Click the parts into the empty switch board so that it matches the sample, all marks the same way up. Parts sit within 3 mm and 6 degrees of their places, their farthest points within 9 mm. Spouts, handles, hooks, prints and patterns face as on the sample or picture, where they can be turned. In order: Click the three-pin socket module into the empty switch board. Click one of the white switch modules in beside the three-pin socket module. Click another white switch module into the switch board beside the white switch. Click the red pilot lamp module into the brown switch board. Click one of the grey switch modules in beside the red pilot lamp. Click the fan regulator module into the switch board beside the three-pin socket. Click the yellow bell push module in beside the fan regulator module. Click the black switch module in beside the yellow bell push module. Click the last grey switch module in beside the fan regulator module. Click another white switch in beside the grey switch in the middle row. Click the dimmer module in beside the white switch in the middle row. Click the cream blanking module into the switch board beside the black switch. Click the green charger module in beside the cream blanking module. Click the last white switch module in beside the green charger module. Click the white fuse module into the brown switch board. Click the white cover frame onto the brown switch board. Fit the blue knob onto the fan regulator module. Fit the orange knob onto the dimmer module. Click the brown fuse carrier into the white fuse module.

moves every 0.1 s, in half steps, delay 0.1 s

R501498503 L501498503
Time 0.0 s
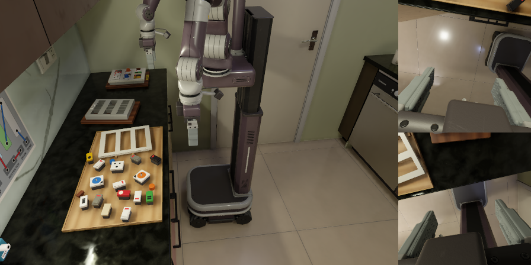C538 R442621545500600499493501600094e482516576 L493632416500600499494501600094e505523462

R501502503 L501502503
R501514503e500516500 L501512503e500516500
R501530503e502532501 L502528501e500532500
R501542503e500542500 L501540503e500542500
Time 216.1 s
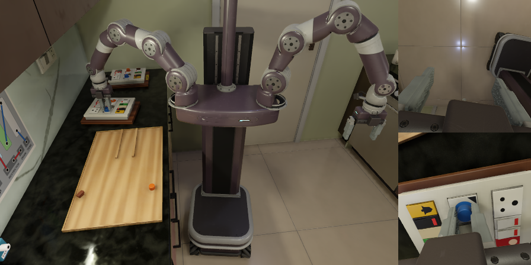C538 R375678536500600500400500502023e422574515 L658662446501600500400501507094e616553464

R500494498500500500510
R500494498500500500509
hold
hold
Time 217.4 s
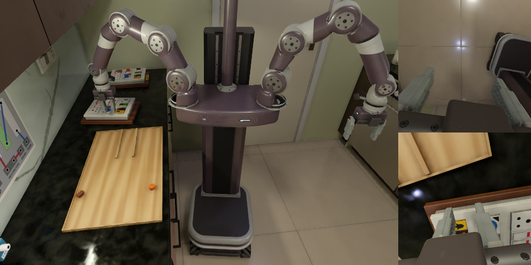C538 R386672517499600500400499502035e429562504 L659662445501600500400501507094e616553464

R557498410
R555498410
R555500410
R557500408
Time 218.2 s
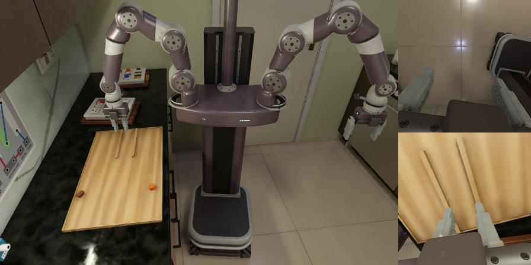C538 R412672475500600500400500502035e443552479 L659662445501600500400501507094e616553464

R557500410
R555500410
R553500409
R552500411500500498500
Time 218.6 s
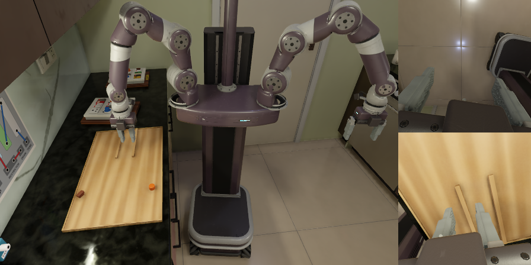C538 R424672455500600500400500502035e450552468 L659662445501600500400501507094e616553464

R555500410
R555500410498500500500
R553500409
R555500410
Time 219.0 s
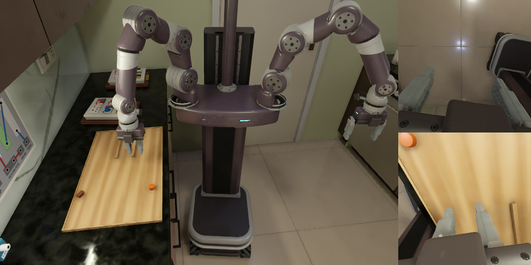C538 R434672438499600501400499502035e455552459 L659662445501600500400501507094e616553464

R555500410
R552504411
R546516422
R536528436
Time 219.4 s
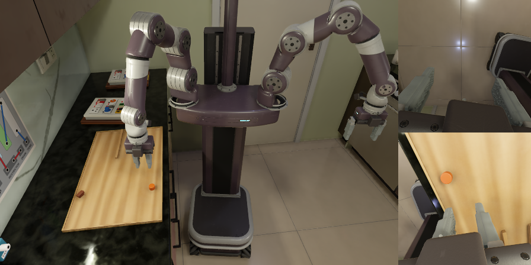C538 R446672419499600501400499502035e462555449 L659662445501600500400501507094e616553464

R521528462
R507524485
R502514498
R500504500
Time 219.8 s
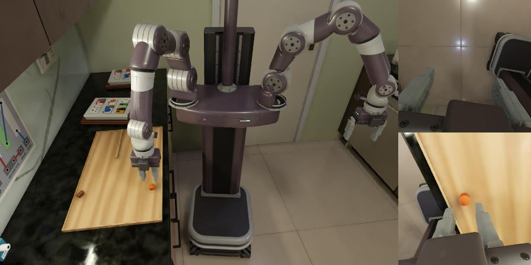C538 R452678410500600501400500502035e463560441 L659662445501600500400501507094e616553464

hold
hold
hold
hold
R497500503
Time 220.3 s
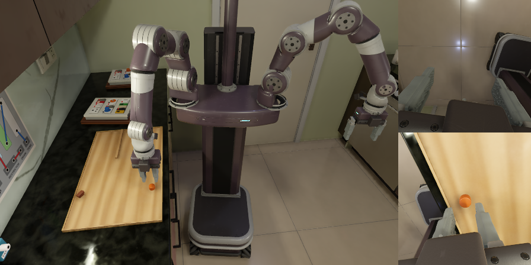C538 R452679410500600500400500502035e463561441 L659662445501600500400501507094e616553464

hold
R497500503
hold
hold
hold
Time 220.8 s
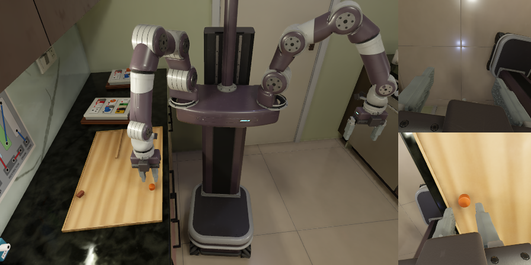C538 R451679410500600500400500502035e463561441 L659662445501600500400501507094e616553464

R500510502
R500522502
R500532502
R500538500
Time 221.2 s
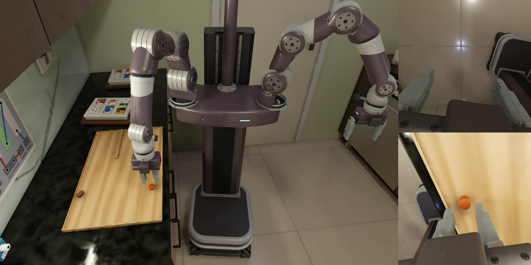C538 R451683410500600500400500502035e462564438 L659662445501600500400501507094e616553464

R500536502
R500528502
R500516502
hold
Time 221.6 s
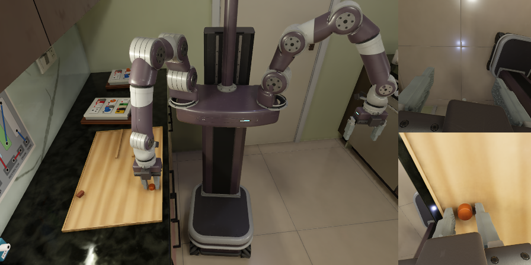C538 R452690410500600501400500502035e461568435 L659662445501600500400501507094e616553464

hold
R500498502500500500466
hold
hold
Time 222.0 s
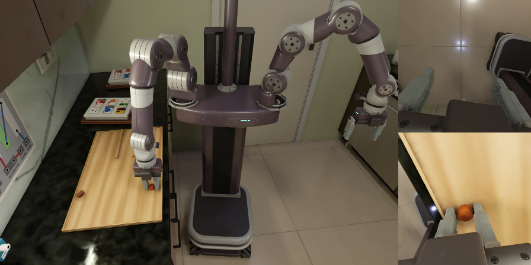C538 R452690410500600500400500502023e461569435 L659662445501600500400501507094e616553464

R498500502
R498496502
R498480502
R498458502
R496432507
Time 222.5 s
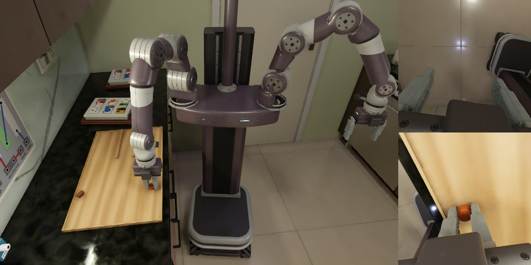C538 R451687410500600500400500502023e462565437 L659662445501600500400501507094e616553464

R491418521500500500500
R476434552
R460460579
R453482594
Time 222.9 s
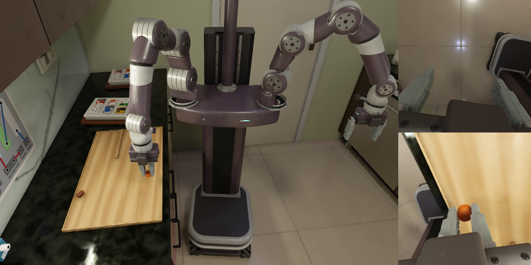C538 R448672417500600499400500502023e462554450 L659662445501600500400501507094e616553464

R450494598
R449498599502500500500
R451500600
R451502600
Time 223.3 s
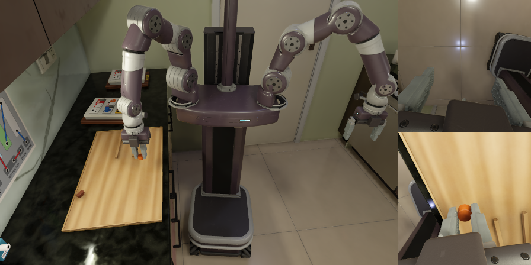C538 R438671436501600499400501502023e457551459 L659662445501600500400501507094e616553464

R451500600
R451500602502500500500
R449500601
R449500599
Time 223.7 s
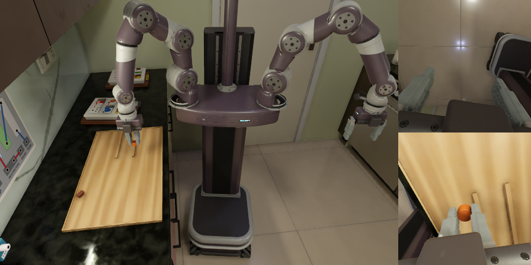C538 R428671457501600499400501502023e451550471 L659662445501600500400501507094e616553464

R452500598
R449502599
R449502599
R449500599
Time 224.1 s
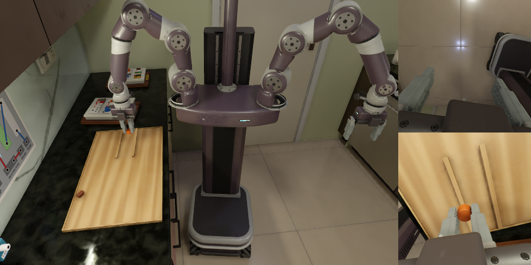C538 R417671478500600499400500502023e445551483 L659662445501600500400501507094e616553464

R449500599
R451502600
R451502600
R449500599502500500500
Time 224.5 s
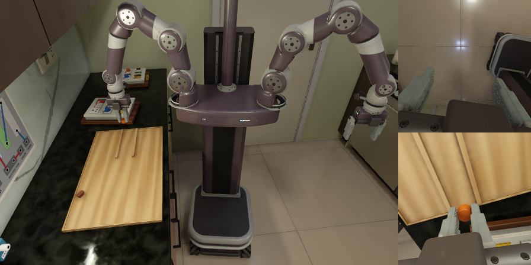C538 R405671502500600499400500502023e438555498 L659662445501600500400501507094e616553464

R450500598
R450500598
R449502599
R449502599
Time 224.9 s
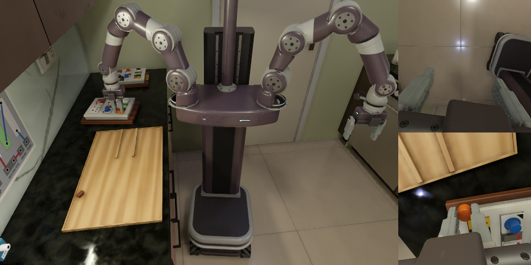C538 R395671521500600499400500502023e434559506 L659662445501600500400501507094e616553464

R449502599
R450500598
R452502596
R456504589
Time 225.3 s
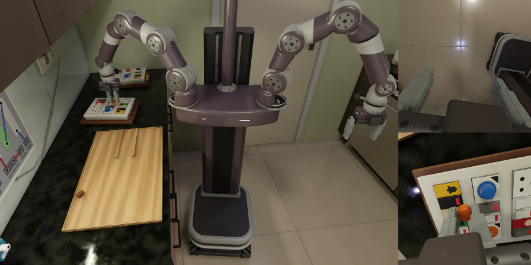C538 R384671542501600499400501502023e428567518 L659662445501600500400501507094e616553464

R460506577
R474510554
R485512530
R494508511
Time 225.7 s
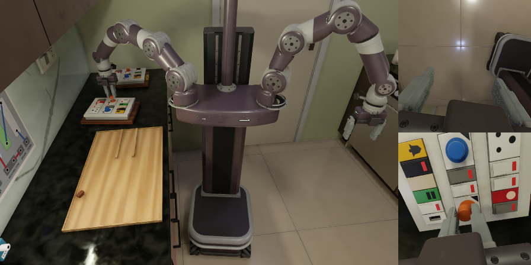C538 R376672559501600499400501502023e424578527 L658662446501600500400501507094e616553464

R498502502
hold
hold
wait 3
R503498495
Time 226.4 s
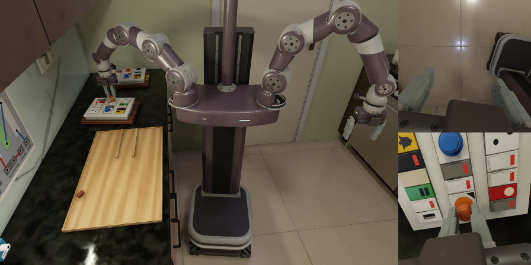C538 R375674560500600500400500502023e424580528 L658662446501600500400501507094e616553464

hold
hold
hold
R500506498
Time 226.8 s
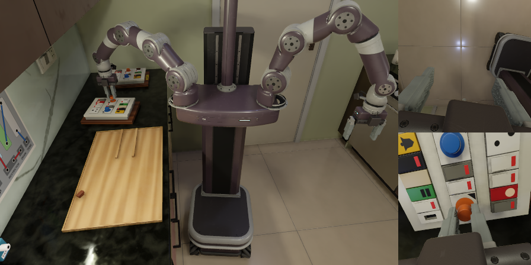C538 R376674560500600500400500502023e424579527 L659662446501600500400501507094e616553464

R500512498
R500514498
R502512498
R502510498
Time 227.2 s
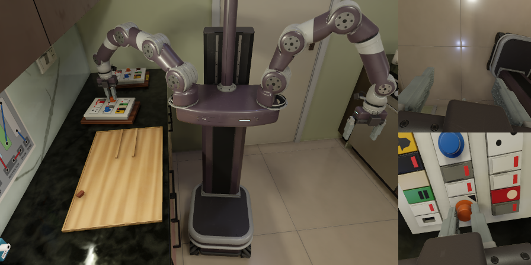C538 R376676560500600500400500502023e423581528 L659662445501600500400501507094e616553464

hold
hold
R502502498
R502494498
R500488498
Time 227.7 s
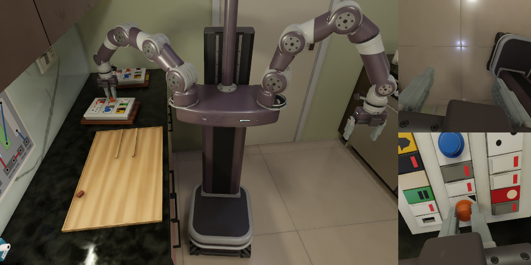C538 R376676560500600500400500502023e423580528 L659662445501600500400501507094e616553464

R500484498
hold
hold
R500498498
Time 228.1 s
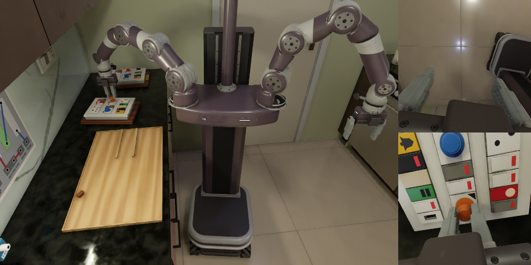C538 R376674560500600500400500502023e424579527 L659662446501600500400501507094e616553464

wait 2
R500506498
R500512500
R500514500
R500512498
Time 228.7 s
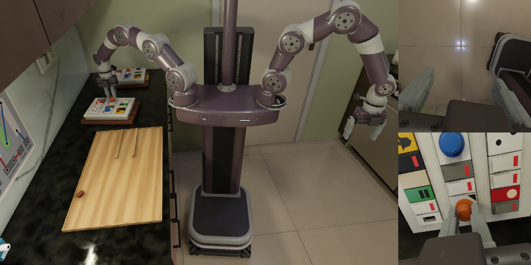C538 R376676560500600500400500502023e423580528 L659662446501600500400501507094e616553464

R500508498
hold
hold
hold
R500506498
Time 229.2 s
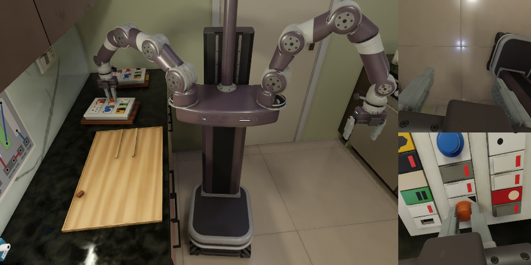C538 R376677560500600500400500502023e423581528 L658662446501600500400501507094e616553464

R500516498
R501522496
R501530496
hold
